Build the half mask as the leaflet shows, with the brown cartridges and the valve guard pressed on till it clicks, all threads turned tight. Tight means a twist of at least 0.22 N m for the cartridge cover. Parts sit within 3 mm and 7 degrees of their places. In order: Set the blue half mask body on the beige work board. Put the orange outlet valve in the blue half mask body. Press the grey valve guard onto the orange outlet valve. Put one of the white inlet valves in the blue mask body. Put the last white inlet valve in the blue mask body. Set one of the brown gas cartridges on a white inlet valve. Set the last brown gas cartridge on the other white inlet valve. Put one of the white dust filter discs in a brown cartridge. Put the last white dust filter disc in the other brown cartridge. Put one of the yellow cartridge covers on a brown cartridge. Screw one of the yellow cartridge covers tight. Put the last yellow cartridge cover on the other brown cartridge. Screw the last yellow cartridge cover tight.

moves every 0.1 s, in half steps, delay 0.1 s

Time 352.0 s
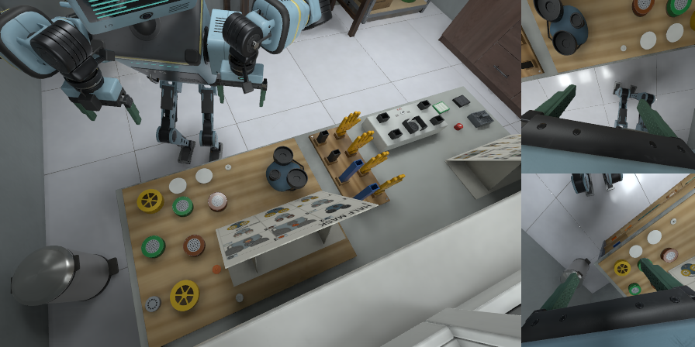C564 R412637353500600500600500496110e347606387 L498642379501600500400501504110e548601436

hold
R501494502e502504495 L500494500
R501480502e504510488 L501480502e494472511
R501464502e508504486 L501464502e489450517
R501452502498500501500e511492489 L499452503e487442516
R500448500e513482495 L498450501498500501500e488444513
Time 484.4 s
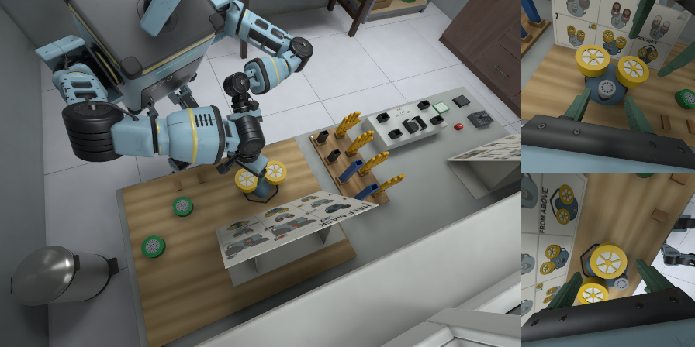C564 R503671332500600500418500557096e429601318 L509678362530564429408500461060e549653452

R493466492 L494464513
R497486497 L498484505
L500494500
L500500500
R500500500
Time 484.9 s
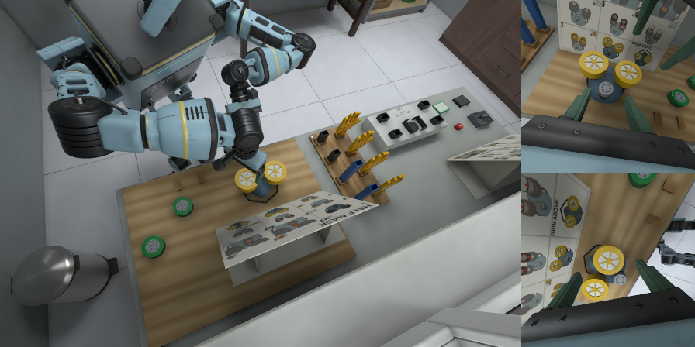C564 R502664330500600500418500557096e427598318 L508671365530564429408500461060e550648452

hold
hold
hold
hold
hold
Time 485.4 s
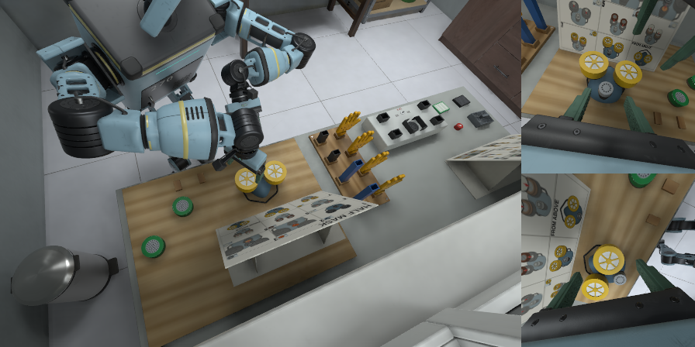C564 R502664330500600500418500557096e427598318 L508671365530564429408500461060e550648452

hold
hold
hold
hold
hold
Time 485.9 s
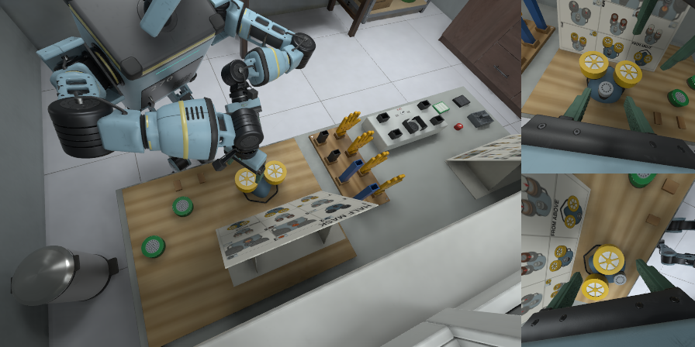C564 R502664330500600500418500557096e427598318 L508671365530564429408500461060e550648452

done
